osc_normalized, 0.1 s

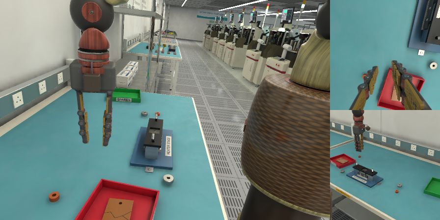R 542 396 981, 0 -1 -100, -83 -55 1, 35. Camera 228 767 1257, 33 -86 -38, -91 -39 11

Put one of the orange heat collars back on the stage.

[0.041, 0.134, -0.048, 0.007, 0.002, 0.035, 0.47]
